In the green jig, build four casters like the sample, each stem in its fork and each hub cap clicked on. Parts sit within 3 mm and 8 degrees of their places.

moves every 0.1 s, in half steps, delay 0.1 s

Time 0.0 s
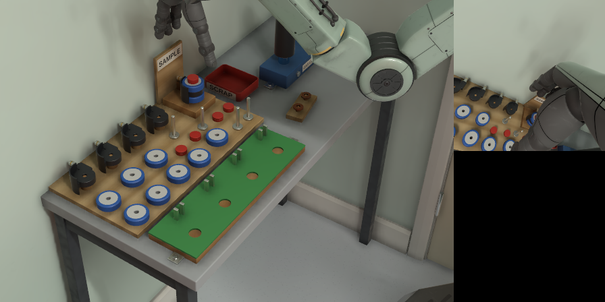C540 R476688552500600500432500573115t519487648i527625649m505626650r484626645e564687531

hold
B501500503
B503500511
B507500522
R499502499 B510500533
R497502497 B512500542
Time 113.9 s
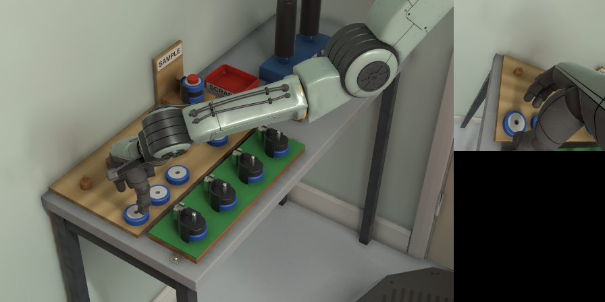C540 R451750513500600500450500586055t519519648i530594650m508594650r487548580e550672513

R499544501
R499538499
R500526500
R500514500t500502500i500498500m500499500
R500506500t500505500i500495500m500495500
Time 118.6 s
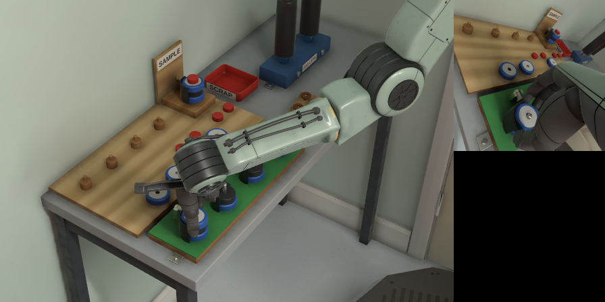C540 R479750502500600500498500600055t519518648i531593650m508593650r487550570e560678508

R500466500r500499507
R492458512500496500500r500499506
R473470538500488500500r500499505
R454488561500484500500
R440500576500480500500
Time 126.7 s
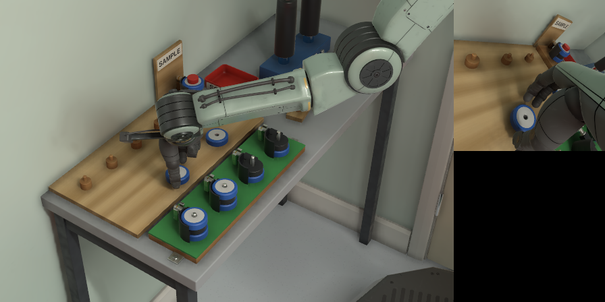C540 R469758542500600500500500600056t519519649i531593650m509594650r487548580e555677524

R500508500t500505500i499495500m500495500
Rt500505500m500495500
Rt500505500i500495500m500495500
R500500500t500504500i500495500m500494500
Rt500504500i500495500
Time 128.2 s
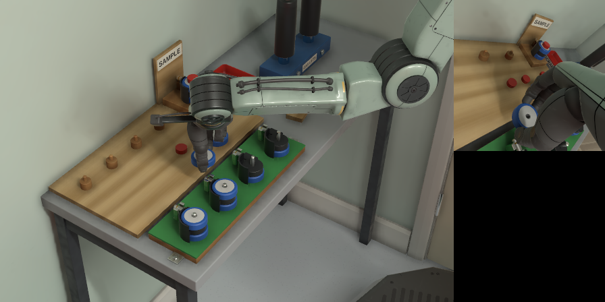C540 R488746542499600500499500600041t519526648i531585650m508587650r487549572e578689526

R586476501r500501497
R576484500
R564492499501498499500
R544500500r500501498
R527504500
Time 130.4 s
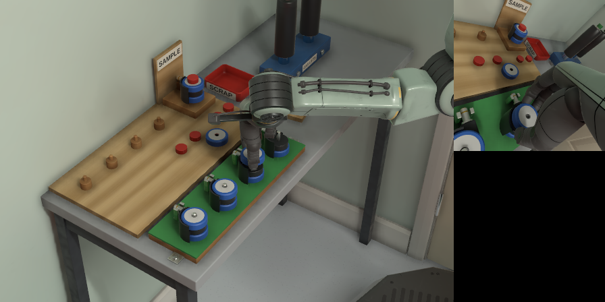C540 R508747543500600500498500600042t519525648i531585650m508587650r487551567e597694529

R500518500
R500512500i500501500m500501500
Rt500499500i500501500m500501500
Rt500497500i500503500m500503500
Rt500494500i500507500m500506500r500499504
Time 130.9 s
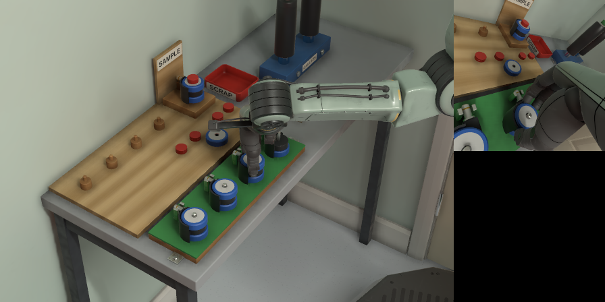C540 R508750543500600500498500600047t519522649i531588650m508589650r487551567e597694529

Rt500496500i500506500m500505500r500497507
Rm500502500r500498509
R500488500r500499507
R500468500r500500505
R493462513r500500503
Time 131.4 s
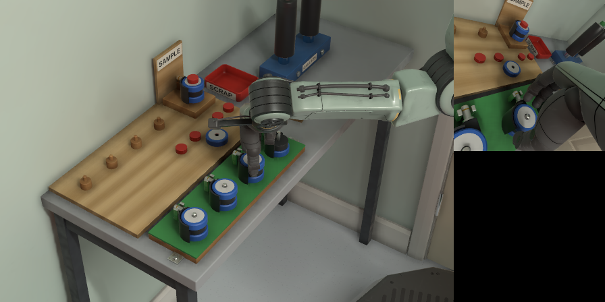C540 R508747543500600500498500600056t519518649i531594650m508594650r487548578e597694529

R480472533
R466486554499502499500
R457496569
R453504577
R452508578501502501500
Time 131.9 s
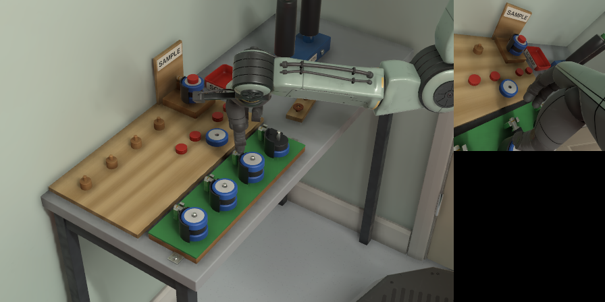C540 R499743558501600499499501600056t519518649i531594650m508594650r487548579e589693531

R457512569
R465514558
R473516543
R483516527
R492510514
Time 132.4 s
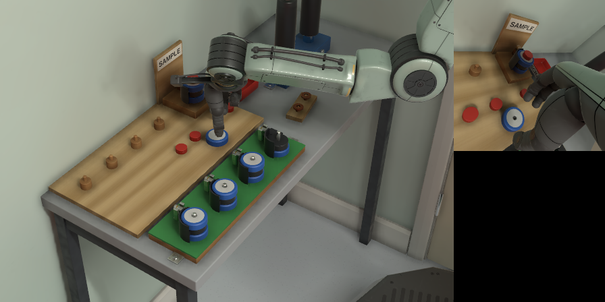C540 R490747573500600499500501600056t519518649i531594650m508594650r487548579e580690535

hold
hold
R499500499
hold
R500512500
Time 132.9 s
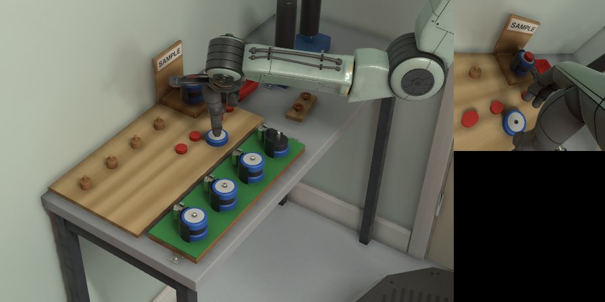C540 R489748573500600500500500600056t519518649i531594650m508594650r487548579e580690535

R500532500
R500542500
R499542501
R499534501
R500520500m500499500
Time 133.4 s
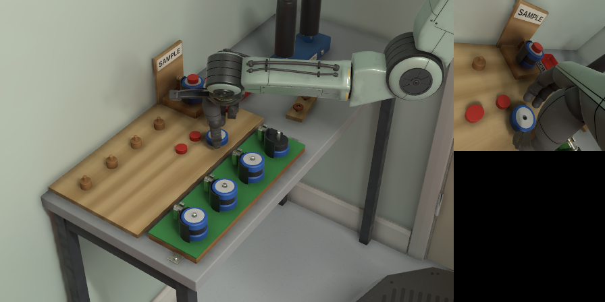C540 R489758573500600500500500600056t519518649i531594650m508594650r487548579e579690535

R500508500t500504500i499496500m500496500
R501504499t500505500i499495500m500495500
R500502500t500505500i500495500m500495500
R500502500t500504500i500496500m500495500
Rt500504500i500496500m500495500
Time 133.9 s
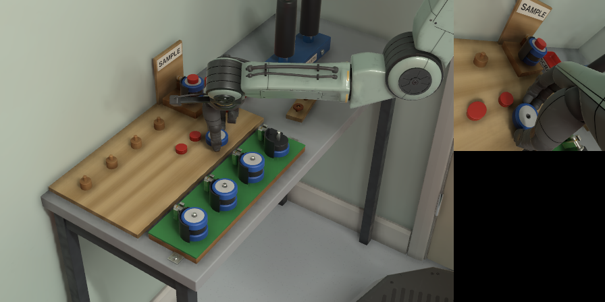C540 R489759573500600500500500600046t519523649i531588650m508588650r487548579e578690535

Rt500499500i500496500m500500499
Rt500502500i500499500m500499499
R500488500t501510498i500497499m500495498r500500498
R500468500t502518497i499494499m500492498r500500496
R518458495t502520496i499492499m500490498
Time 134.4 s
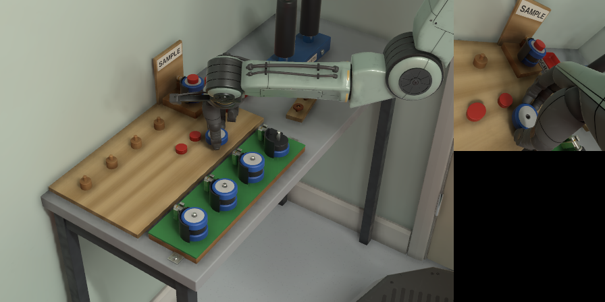C540 R489756573500600500500500600043t520525648i531587650m508586649r487549577e579690535

R546458486i499492498r500500497
R567460478i499490498m500489497r500500497
R577464476r500500497
R580470476t501519496r500501497
R577474476501498499500r500501497
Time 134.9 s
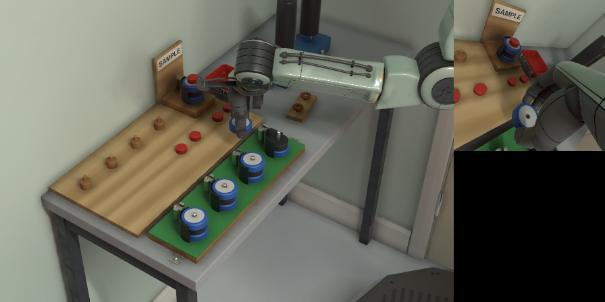C540 R507745568499600500499500600042t520525649i531586650m508586650r487549572e597694533

R570480478
R562486481r500501497
R546494486499500499500
R531502490
R517504494r500502499
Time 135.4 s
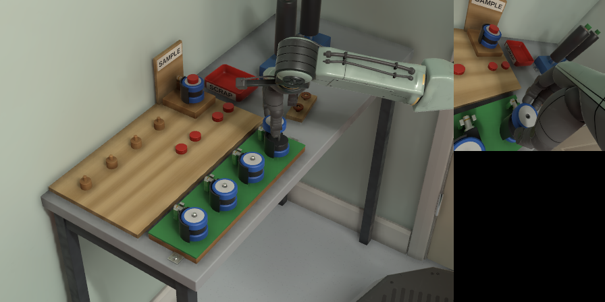C540 R521742563499600500498500600042t520525649i531586650m508586650r487550568e612695533

R506502497
hold
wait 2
R500504503
R502508504
R502510504
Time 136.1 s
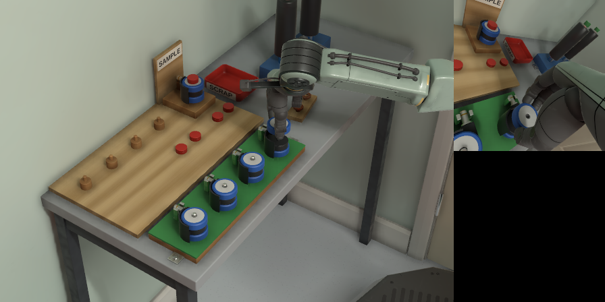C540 R522743563500600500498500600042t520525649i531586650m508586650r487552568e613695533

R500510503
R500512500
R500514500
hold
R500502500
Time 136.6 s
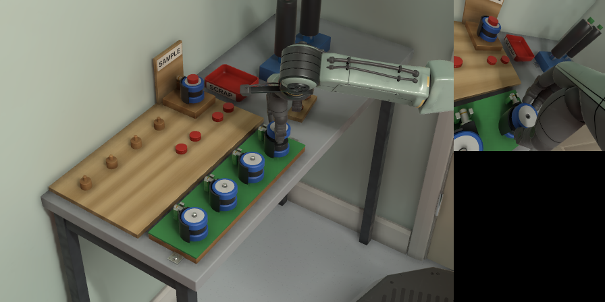C540 R522746563500600500498500600042t520525649i531586650m508586650r487552568e613695533

hold
hold
R500510500t500510498i500496499m500495498
R500520500t501500500i500499500m500499500
R500520500t500499500i500501500m500501500
R500512500
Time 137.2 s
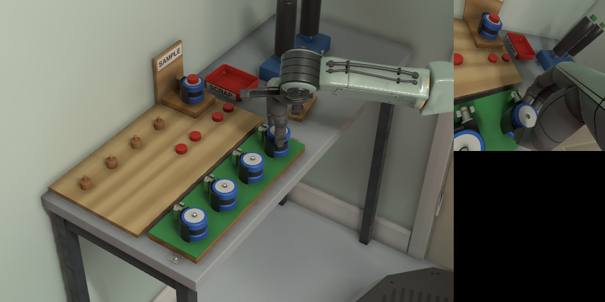C540 R522749563500600500498500600044t520523649i531587650m508586650r487552568e613695533

R500506500t499500500i500501500m500501500
Ri500501500m500501500
Rt500496500i500505500m500506500r500500501
Rt500494500i500506500m500507500r500498505
Rt500496500m500505500r500499506
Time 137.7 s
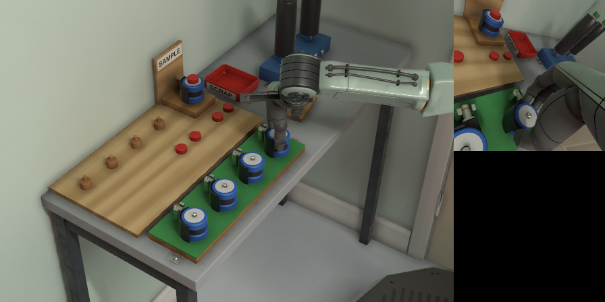C540 R522751563500600500498500600051t520521649i531590650m508591650r487552568e613695533

R500496500t500499500r500499506
R500470500r500499506
R500444500r500498505
R500456500r500498504
hold
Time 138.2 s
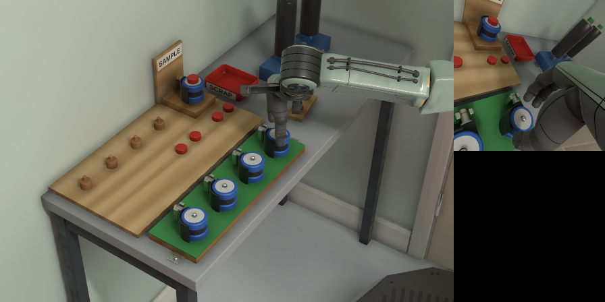C540 R522743563499600500498500600056t520518649i531594650m508594650r487549578e613695533

R500500500
hold
hold
Rt500497500i499504501m499496498
Rt500488501i496514502m498480488
Rt500478501i492523501m498463466
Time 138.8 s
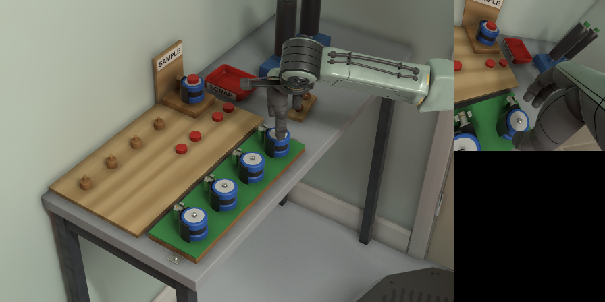C540 R522742563500600500498500600058t520517649i531596651m508591648r487548579e613695533

Rt500474499i491524498m500468454
Rt500481497i493516496m501481456
Rt500490498i497507498m501495479
Ri498503499m501497492
Rm500500495
